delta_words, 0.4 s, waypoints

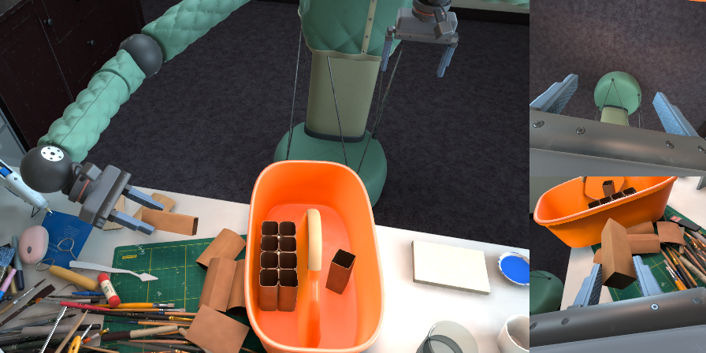R -219 654 492, 86 48 -17, -19 -1 -98, 44. L 324 510 795, 0 100 0, -98 0 20, 110. Camera 797, 0 74 68, 100 0 0

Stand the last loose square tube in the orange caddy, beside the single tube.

R right 106 up 114 away 5 ccw 6 tipleft 26 close 1 L right 0 tipaway 0
